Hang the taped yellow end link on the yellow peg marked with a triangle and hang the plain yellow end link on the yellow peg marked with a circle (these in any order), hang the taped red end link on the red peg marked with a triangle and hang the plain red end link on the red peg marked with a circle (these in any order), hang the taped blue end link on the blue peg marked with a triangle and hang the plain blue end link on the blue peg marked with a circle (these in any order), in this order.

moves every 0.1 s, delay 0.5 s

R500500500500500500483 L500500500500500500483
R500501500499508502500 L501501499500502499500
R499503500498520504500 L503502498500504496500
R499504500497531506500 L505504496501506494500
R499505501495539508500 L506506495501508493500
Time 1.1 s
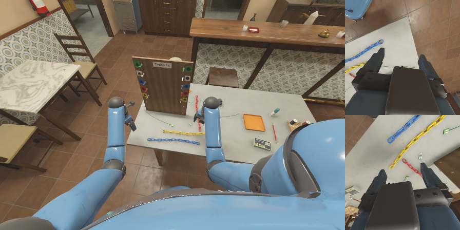C555 R550683362499600507419495558094e551650282 L430683361500600506424496564094e440640280

R499506501493544508500 L507506494501508492500
R498507501492545507500 L507506494502508492500
R498507500491545507500 L507506495502509492500
R499506500490545507500 L507506495502509492500
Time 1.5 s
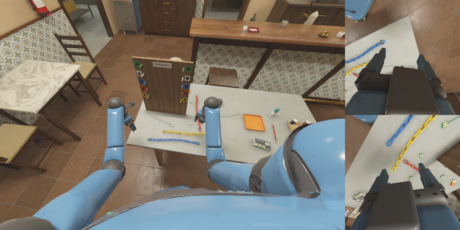C555 R550684362495600505439492579077e552649283 L431684360505600506427499569077e440641278

R498505500489544507500 L507506494502508493500
R498506499488543507500 L507506494502508493500
R498506499486543506500 L507506494503509492500
R498506499484543506500 L506505494503508492500
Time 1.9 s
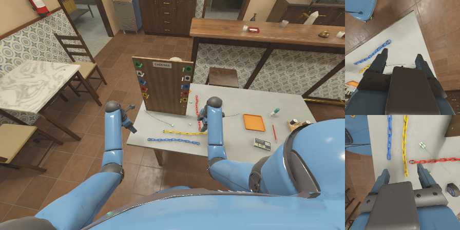C555 R549687363486599501495498600077e553649285 L434687358516598507436505577077e439642276

R498505499483543505500 L506505494503507493500
R498505499483543505500 L507505494504508493500
R499505498482542505500 L507505494504508492500
R499505497480541505500 L507505494504507492500
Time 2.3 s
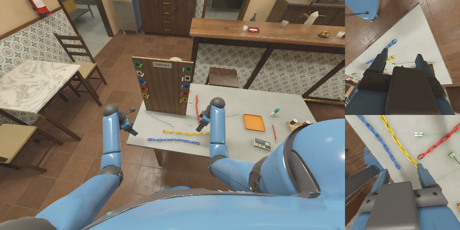C555 R548690363473596496564521574077e555648287 L437690355530595507449509586077e437643273

R498504498479541504500 L507505494504507493500
R498504498478541504500 L506505494504507493500
R498504498477540504500 L506505494505506493500
R498504499476539504500 L507504494505506493500
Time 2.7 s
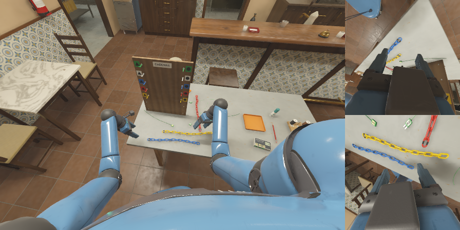C555 R547692362461592492591540511077e557647289 L440692352542591508461509592077e436645270

R498504499476538504500 L507504494505506493500
R499504499475537503500 L506504494505506493500
R499504499477533503500 L505504495504505494500
R499503499481526502500 L504503496504504496500
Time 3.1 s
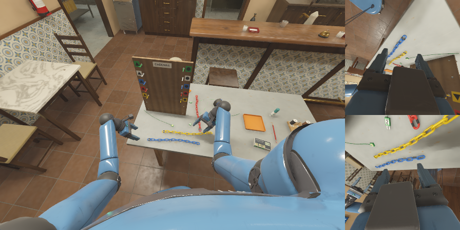C555 R547695361449585490574537443077e559647289 L443695350552585510472507596077e436646268

R499502499488516501500 L503501497503502497500
R500500500496506501500
L500500500
R500500500500500500500
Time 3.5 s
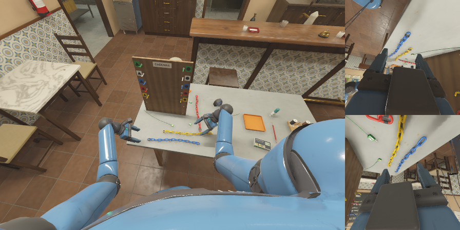C555 R546696361439578491528510405077e560647290 L446696347561578510481502598077e435646266

hold
hold
B503498495
B509493484
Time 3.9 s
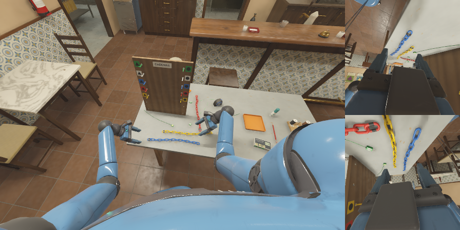C555 R546697361436576491514500401077e561647290 L447697347564576511483500598077e435647265

B517488471
B522483461
B525481457
B523482460
B518486468
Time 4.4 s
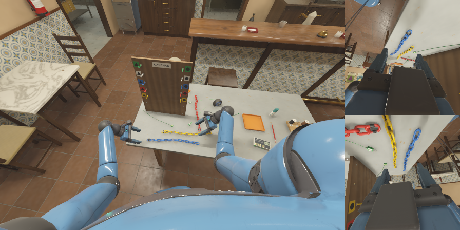C554 R546697361436577491514500401077e561647290 L447697347564576512483500598077e436647265

B510492480
hold
hold
hold
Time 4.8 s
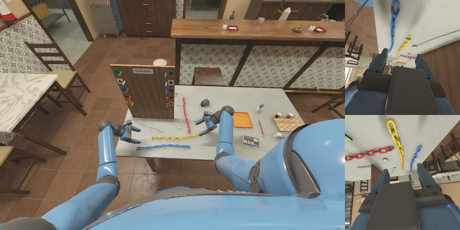C555 R545698360436576491514500401077e560647288 L446697346564576511483500598077e435647263

hold
hold
R502501502
hold
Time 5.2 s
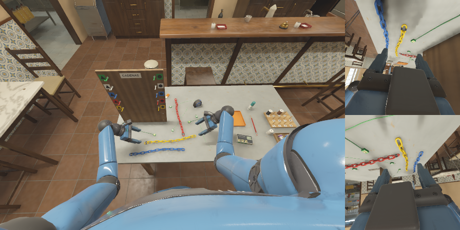C554 R546697361436576491514500401077e561647290 L446697347564576511483500598077e435647265

hold
hold
hold
R496512500500500500467 L506512501500500500461
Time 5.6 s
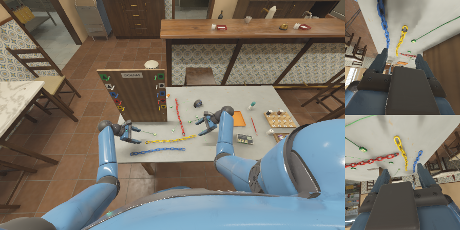C555 R546697361436576491514500401077e560647289 L446697346564576511483500598077e435647264

R493525500500499500500 L514524502
R491532499 L518532502500501500500
R490534499500499500500 L518534501
R492531498 L514531500
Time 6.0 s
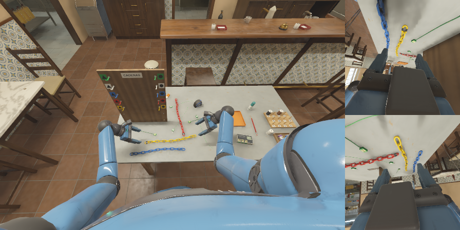C554 R546697361436576491514500401077e561647290 L447697347564576511483500598077e436647265

R495526498501499499500 L508526499500500501500
R498520499 L503521500
R500516500 L500516500
R500513500 L500512500
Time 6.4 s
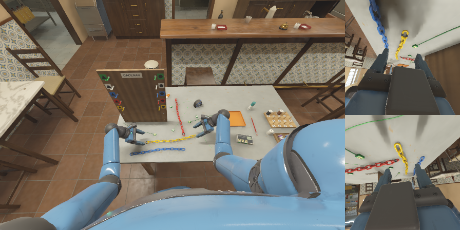C555 R541710360436576490515500401052e560646291 L453710347564576510484500599059e437646266

R500509500 L500509499
R500504500 L500505500
hold
hold
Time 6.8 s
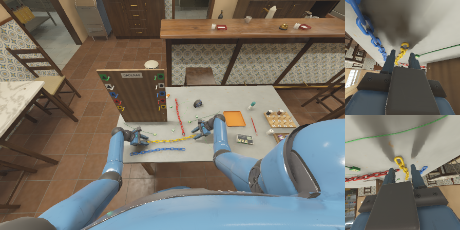C554 R540719360437577490516500401044e560645293 L456719348564576510484500599038e437645269

hold
hold
L500501500
L500502500
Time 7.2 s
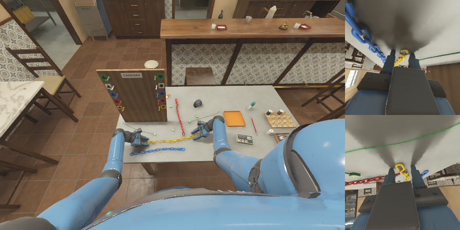C555 R540722360437577490516500401044e560644295 L456723347563577510484500599038e437644271

hold
hold
R500500500500500500460 L500501500500500500462
R500500500500500500460
R500500500500500500460
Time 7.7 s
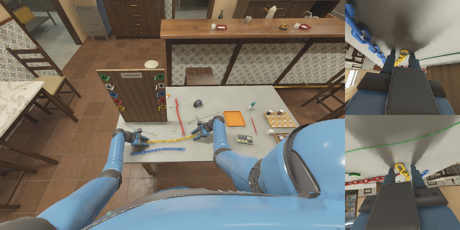C555 R540722360437577490516500401044e560645295 L456723348563577510484500599038e437644271

hold
R500500500500500500467
hold
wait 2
L500501500
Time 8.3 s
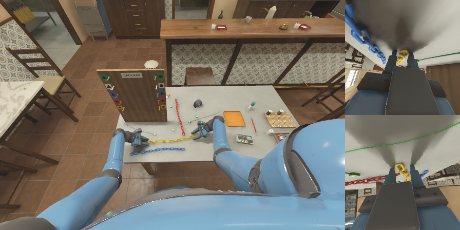C554 R540722360437577490516500401026e560645295 L456723348563577511484500599020e437644271

hold
hold
hold
R500500501
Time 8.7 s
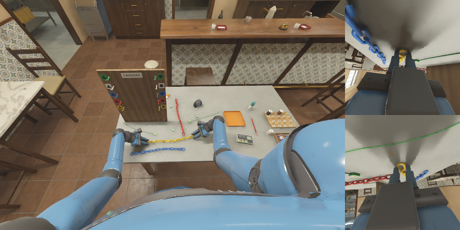C554 R540722360437577490516500401020e560645295 L456723348564577510484500599020e437644271

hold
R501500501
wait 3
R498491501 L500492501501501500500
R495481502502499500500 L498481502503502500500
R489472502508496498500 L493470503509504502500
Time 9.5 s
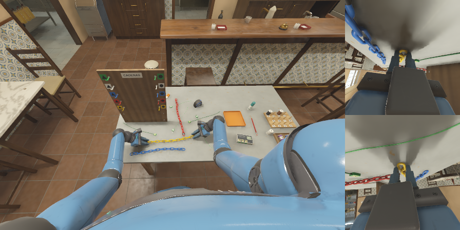C554 R540722360437577490516500401020e560644295 L456723348564577510484500599020e437644271

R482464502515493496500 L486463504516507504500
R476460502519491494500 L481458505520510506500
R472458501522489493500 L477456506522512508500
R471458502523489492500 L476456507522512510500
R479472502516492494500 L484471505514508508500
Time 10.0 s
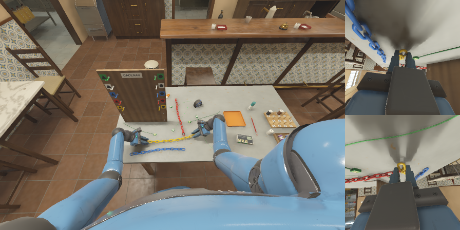C555 R539717361437578491518503402020e558647289 L455717348563577512486496599021e437646266

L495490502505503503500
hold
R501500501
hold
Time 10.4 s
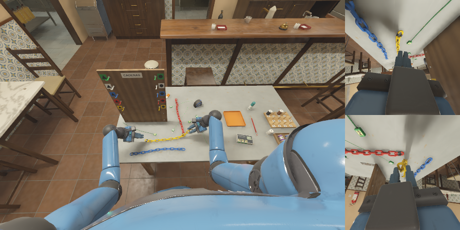C554 R528699362446584508533530410020e553651276 L446699351557577527503465594000e438649259

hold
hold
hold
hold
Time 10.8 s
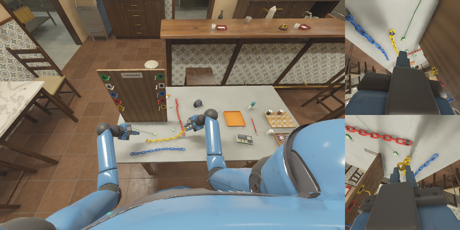C555 R525694362449585513539537415020e552651275 L443694351555578531510457590000e438649258

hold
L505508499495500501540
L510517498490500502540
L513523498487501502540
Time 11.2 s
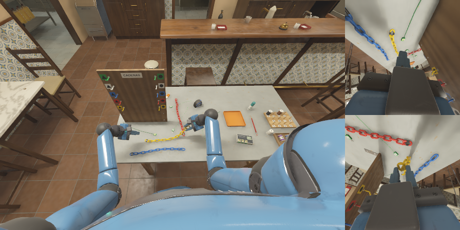C554 R525694362449585513539537415020e552651275 L443694352555578531510457590000e438649258

L514526498485501502540
L515528497483501503540
L515528497483500503540
L513526497486500503527
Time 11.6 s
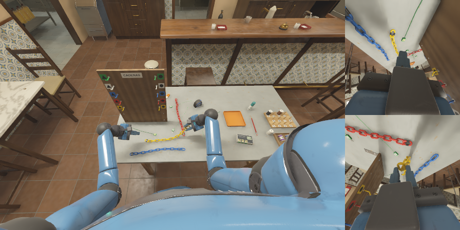C555 R525694362449585513539537415020e552651275 L445696351554580527510462592000e438649260

L510525497489501502500
L505523498494500501500
L502519500
L500515500
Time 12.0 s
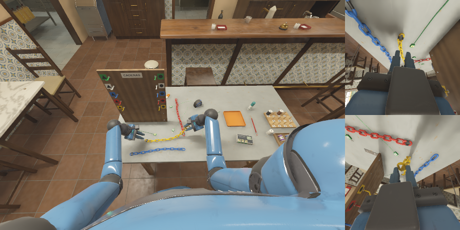C555 R525694362449585513539537415020e552651275 L451709350552585506512486598030e438644271

L500510500
L500505499
L500501500
hold
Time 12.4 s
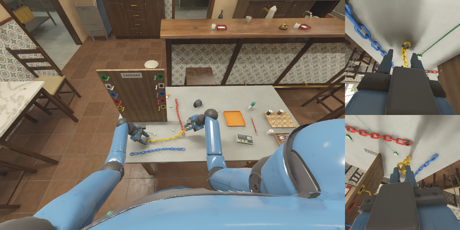C555 R525694362449585513539537415020e552651274 L455720349550587494513500599050e438640280

hold
L500501500
L500502500
hold
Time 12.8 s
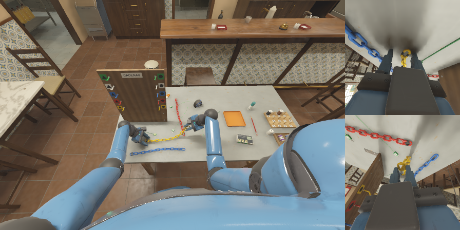C555 R525694362449585513539537415020e552651275 L455724349550587494512500599050e438639281

hold
L500502500500500500460
L500501500500500500460
L500501500500500500460
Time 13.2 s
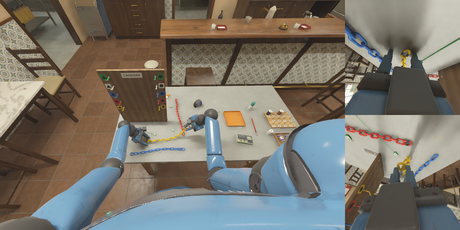C555 R525694362449585513539537415020e552651275 L455724349550587494512500599050e438639281

hold
hold
L500501500500501500460
hold
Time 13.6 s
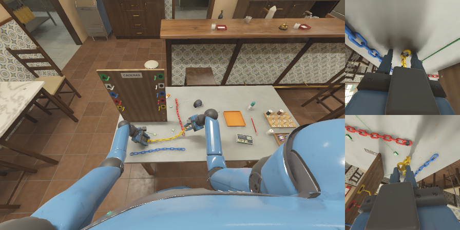C554 R525694362449585513539537415020e552651275 L455724350550587494512500599051e438639282

hold
hold
hold
hold
